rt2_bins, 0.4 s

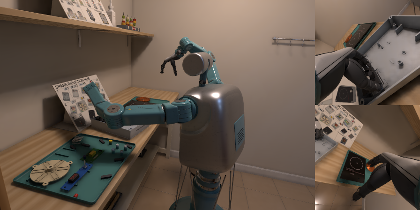R 425 -121 330, 0 0 -100, 100 0 0, 96, tips 15 -12 123, 21 106 124, 4 106 125. L 597 274 63, 1 1 -100, -15 99 0, 55, tips 16 4 124, 21 -66 126, 4 -66 125. Base. Camera -286 965 529, 56 -77 -32, -80 -60 6

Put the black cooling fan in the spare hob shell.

0 128 128 128 128 128 128 0 128 128 128 128 128 128 128 128 128 130 127 115 128 128 127 149 128 128 128 128 128 128 128 128 128 128 128 128
